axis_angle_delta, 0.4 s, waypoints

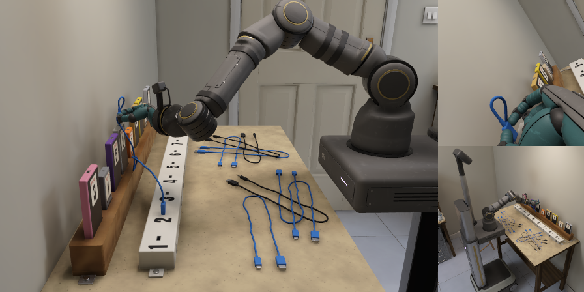R 672 11 1005, 99 -6 -16, -7 -100 -3, 1, tips 14 30 91, 16 50 92, 5 37 52. Base. Camera 484 907 1243, -4 -94 -33, -100 4 1

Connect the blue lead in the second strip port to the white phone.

position: 0.0 0.0 -0.6; rotation: -1.00 0.00 -0.08 0.7; gripper: 0.0; thumb: 0.4 2.2 -1.5; index: 0.4 -2.0 -1.4; middle: 0.0 0.0 0.0
base: 0.0 0.0 0.0
